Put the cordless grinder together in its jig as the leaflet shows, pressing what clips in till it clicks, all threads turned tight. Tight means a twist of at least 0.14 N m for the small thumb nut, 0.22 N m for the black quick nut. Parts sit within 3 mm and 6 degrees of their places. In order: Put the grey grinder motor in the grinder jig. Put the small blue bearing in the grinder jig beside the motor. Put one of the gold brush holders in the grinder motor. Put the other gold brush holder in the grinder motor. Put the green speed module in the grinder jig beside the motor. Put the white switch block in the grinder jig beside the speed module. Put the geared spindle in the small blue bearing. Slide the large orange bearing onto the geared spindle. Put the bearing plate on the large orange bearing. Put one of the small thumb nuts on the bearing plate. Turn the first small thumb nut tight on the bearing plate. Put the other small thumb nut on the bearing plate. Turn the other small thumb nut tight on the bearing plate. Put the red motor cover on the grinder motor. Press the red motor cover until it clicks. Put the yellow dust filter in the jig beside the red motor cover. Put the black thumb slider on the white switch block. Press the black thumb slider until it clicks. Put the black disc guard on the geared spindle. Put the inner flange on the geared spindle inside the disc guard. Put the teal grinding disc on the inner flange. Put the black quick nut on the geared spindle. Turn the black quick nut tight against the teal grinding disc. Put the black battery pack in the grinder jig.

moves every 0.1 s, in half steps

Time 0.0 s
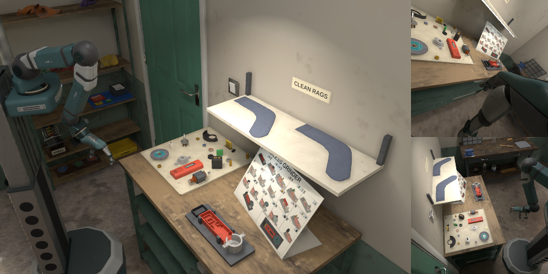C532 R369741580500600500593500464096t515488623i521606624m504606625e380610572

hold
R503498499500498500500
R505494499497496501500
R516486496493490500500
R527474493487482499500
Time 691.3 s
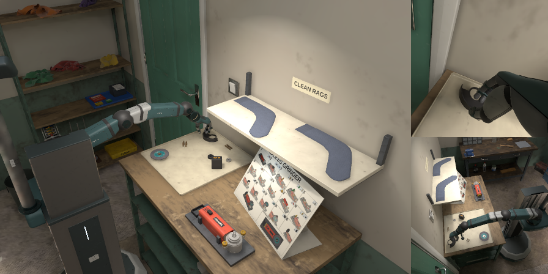C532 R486770687492598520595501532019t515530624i521563625m504565625e391708614

Rt500501500i500499500m500499500
Rt500499500i500502500
Rt500497501i500503501
hold
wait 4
R500504500
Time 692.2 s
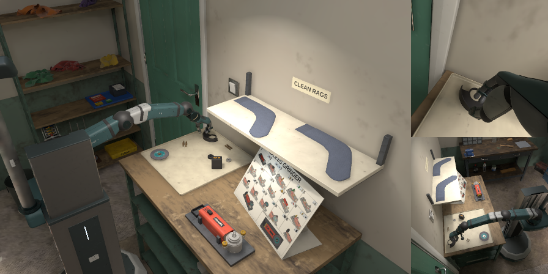C532 R487770687493598520595501532020t515529625i521564626m504564625e392709614

R500510500
R500522500501500498500
R498532499
R498534499
R498530499
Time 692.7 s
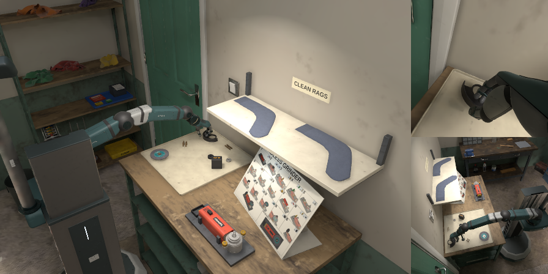C532 R486776687493598520595500532020t515529625i521564626m504564625e392710614

R500520500
R500512500
hold
hold
R500500500t500506500i500494500m500495500
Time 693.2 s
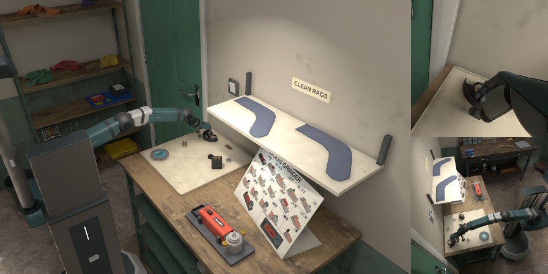C532 R486779687493598520595500532020t515529625i521564626m504564625e392712614

hold
Rt500506500i500494500m500495500
Rt500505500i500494500m500495500
Rt500505500i500494500m500495500
Rt500505500i500493500m500495500
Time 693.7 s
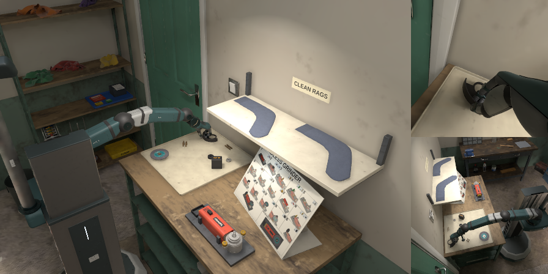C532 R487779687493598520595500532002t515538625i521554626m504556625e392712614

Rt500505500m500495500
Rt500502499i500497499m500499500
R500498500t502519492i499487494m500495497
R500492500t504535481i498477488m501490494
R498482499t507545471i496470481m501486491
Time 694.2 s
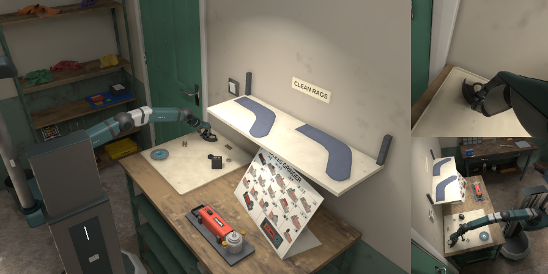C532 R487778687493598520595500532000t515541624i521552626m504554625e392712614

R492464490t507543472
R483452478500502500500i497469481m500485491
R466456451
R450472428500504500500t507541473
R436486412500506500500
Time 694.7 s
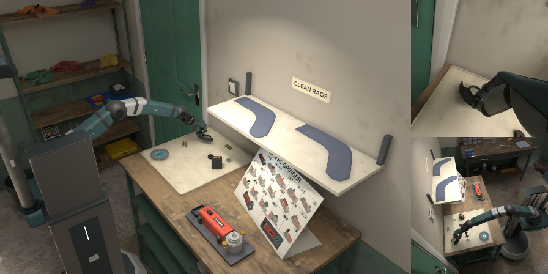C532 R479770676494598521596499530000t516542623i521552626m507554625e387692609

R432494407500506500500
R433498406499506502500
R433500406499506502500t507540474m498483490
R435498407499508502500
R435498407499508502500
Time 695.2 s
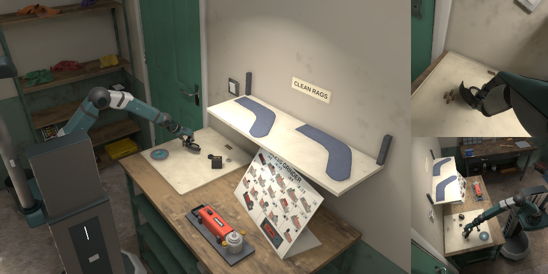C532 R461770653496598522597499523000t515542623i521552626m504554625e375670597

R435498407497508501500
R436500405497508501500
R435500407499510502500
R435500407499510502500
R437500408500510500500
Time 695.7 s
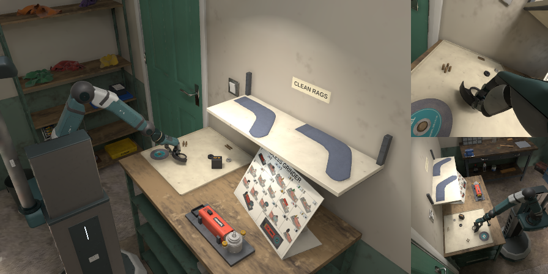C532 R446770632497598521599499516000t515542623i521552626m503554625e362658586

R441506413498510499500
R456518434499508502500
R474530458499506502500
R489530479
R496522491
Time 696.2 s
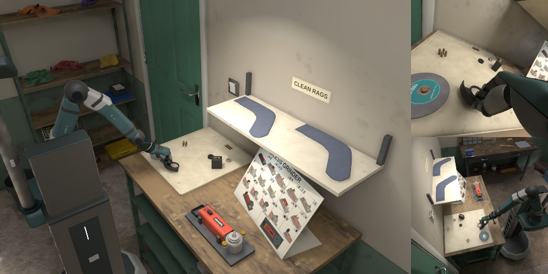C532 R435775618499598521600499510000t515542623i521552626m503554625e358654581

hold
hold
R503500499
hold
hold
hold
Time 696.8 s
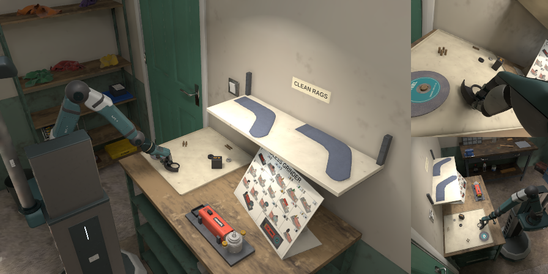C532 R436776618498598521600499510000t515542623i521552626m503554625e359655581

R501502498499500497500
R499504497500500496500
R498504499501500494500
R497504498502500492500
R498506496501498491500
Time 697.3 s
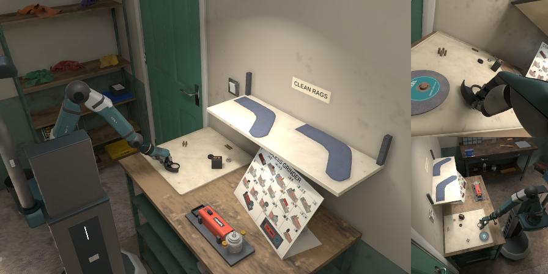C532 R435777617503597522599494510000t515542623i521552626m503554625e359655581

R499506497501498491500
R499506497502500492500
R499506497503500490500
R498508496503500490500
R498508496501500491500
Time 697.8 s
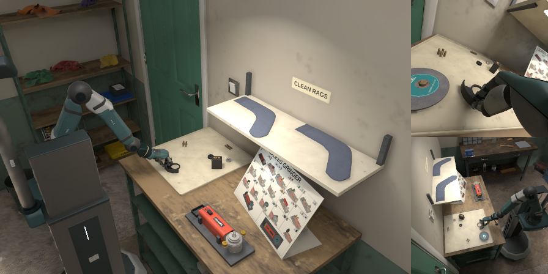C532 R435779617511596524598486511000t515542623i521552626m503554625e361656582

R499504497501500494500
R498502499501500494500
R500502500
R500502500
R500502500t505532483i498475487m502487493
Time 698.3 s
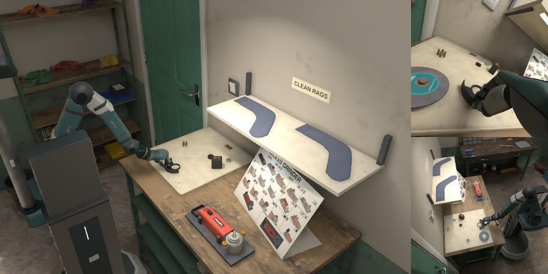C532 R436779616515596525598482511000t515542623i521552626m504554625e362657582

R500502500500500500500t501511496i499491497m501495498
Rt500499500i500501500m499501500
Rt500497500i500503500m497503500
Rt500496500i500505500m499505500
Rt500493500i500509499m499507500
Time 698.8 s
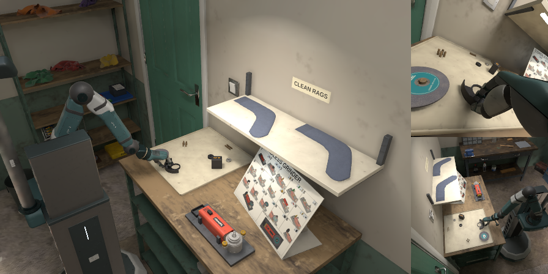C532 R436779616515596525598482511004t515538624i521556626m504558625e362657582

Rt500493500m500505500
Rt500496500i500504499
Ri500501500
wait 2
R500492500
R499482502
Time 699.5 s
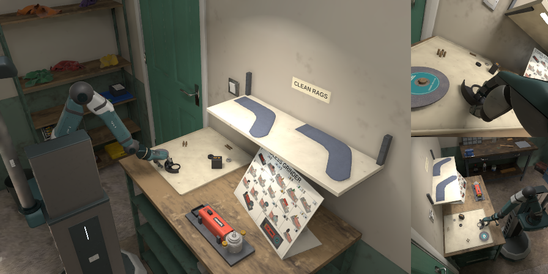C532 R436779616514596525598482511014t515532624i521562625m504562625e362657582

R495464504500498500500
R490452513497496501500t500497500i500503500m500503500
R476456535496488502500
R461468560493480503500i500502500m500502500
R449484579492472505500
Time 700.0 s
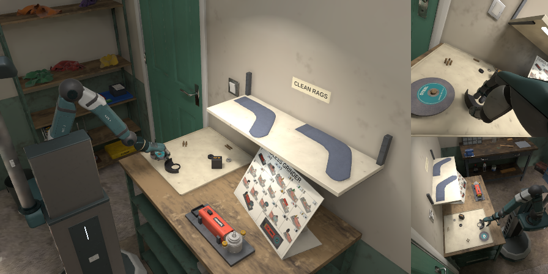C532 R431770623511596524597484519020t515530624i521564625m504564625e352652580

R442494589492470505500
R437500593492468505500
R436500594491468504500
R435500596491468504500
R434500598491468504500
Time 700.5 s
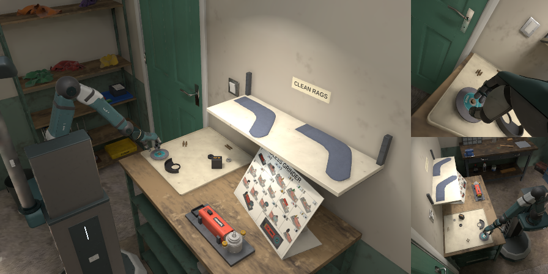C532 R418769642503598518589489543020t515530624i521564625m504564625e348652586

R434502598491468504500
R435502596491468504500
R434502598492468502500
R433500595492468502500
R437502588492472502500
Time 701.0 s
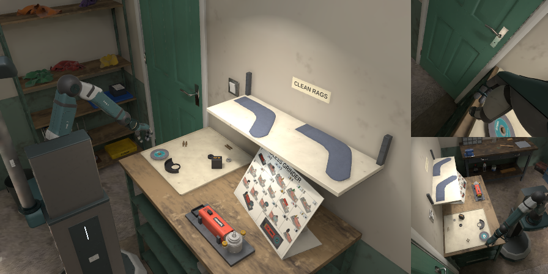C532 R401769668496600509572497569020t515530624i521564625m504564625e346654594

R444502576493476503500
R461502553496484502500
R477500530497490501500
R490500513500496500500
hold
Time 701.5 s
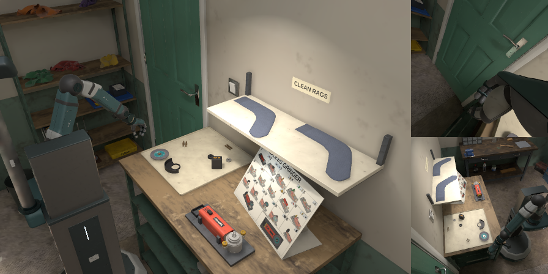C532 R393770679495600504563501578020t515530624i521564625m504564625e345656600

hold
hold
hold
B495500500
B485500500
R501498498 B473500500
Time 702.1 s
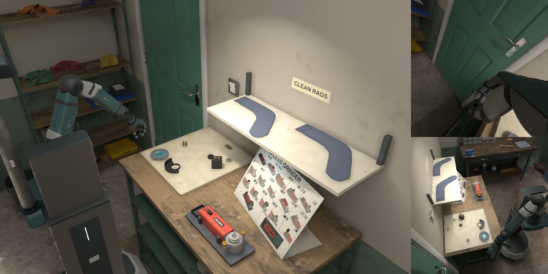C532 R393770678495600504563500578020t515530624i521564625m504564625e346656598

B462500501
B453500501
B445500501
B438500501
B433500501
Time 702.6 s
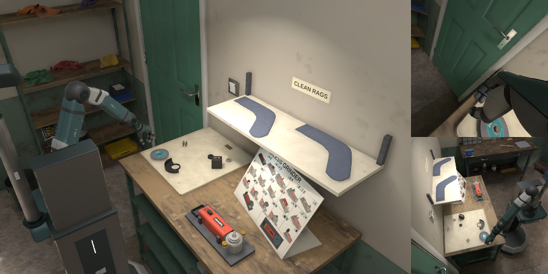C532 R405770660495600504562500578020t515530624i521564625m504564625e360656578

B430500501
B428500501
B429500501
B431500501
B435500501
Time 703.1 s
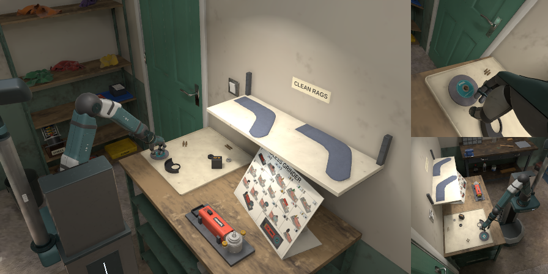C532 R427769628495600504562500578020t515530624i521564625m504564625e381656548

B441500501
B449500501
B457500501
B467500501
B478500500
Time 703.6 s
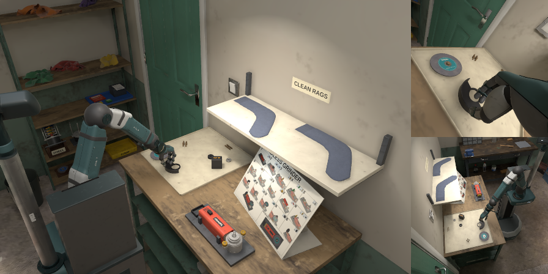C532 R440769609494600504562500578020t515530624i521564625m504564625e395656528

B490500500
hold
hold
hold
hold
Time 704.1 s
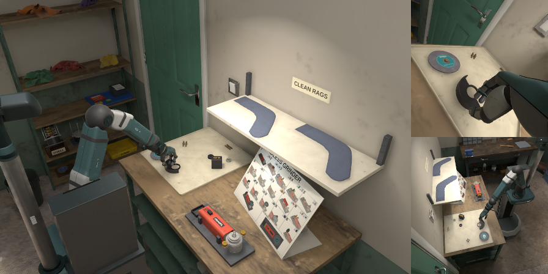C532 R442769606495600504562500579020t515530624i521564625m504564625e396656526

hold
hold
R497502505
R495502509502500501500
R491504511
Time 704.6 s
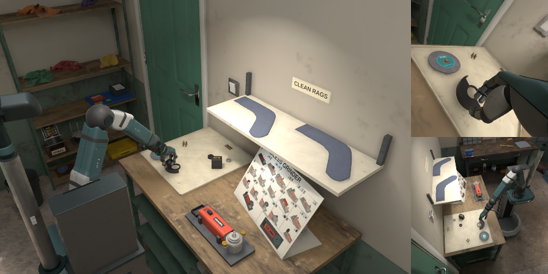C532 R442770607494600505562500579020t515530624i521564625m504564625e396656526

R491502511502500501500
hold
R498500503
hold
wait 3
R497500501
